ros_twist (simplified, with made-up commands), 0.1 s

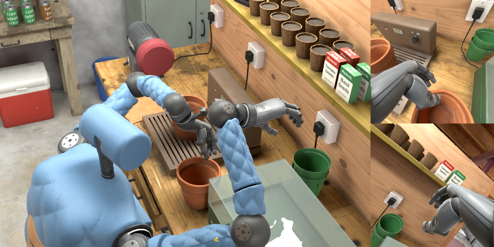R 586 -210 387, 57 -8 -82, 80 -15 58, 46, tips 17 15 123, 26 78 125, 6 79 125, -15 79 121. L 490 15 153, 0 -55 -84, -78 -53 34, 31, tips 17 -24 123, 26 -71 124, 6 -71 124, -15 -71 121. Camera -194 -1037 1237, 39 69 -61, 87 -49 0

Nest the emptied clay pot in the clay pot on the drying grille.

right_twist: {linear: {x: 0.000, y: 0.000, z: 0.000}, angular: {x: 0.00, y: 0.00, z: 0.00}}
right_gripper: {position: 0.047}
right_thumb: {thumb_x: 0.000, thumb_y: 0.000, thumb_z: 0.000}
right_index: {index_x: 0.000, index_y: 0.000, index_z: 0.000}
right_middle: {middle_x: 0.000, middle_y: 0.000, middle_z: 0.000}
right_ring: {ring_x: 0.000, ring_y: 0.000, ring_z: 0.000}
left_twist: {linear: {x: 0.001, y: -0.001, z: -0.025}, angular: {x: 0.00, y: 0.00, z: 0.00}}
left_gripper: {position: 0.030}
left_thumb: {thumb_x: 0.000, thumb_y: 0.000, thumb_z: 0.000}
left_index: {index_x: 0.000, index_y: 0.000, index_z: 0.000}
left_middle: {middle_x: 0.000, middle_y: 0.000, middle_z: 0.000}
left_ring: {ring_x: 0.000, ring_y: 0.000, ring_z: 0.000}
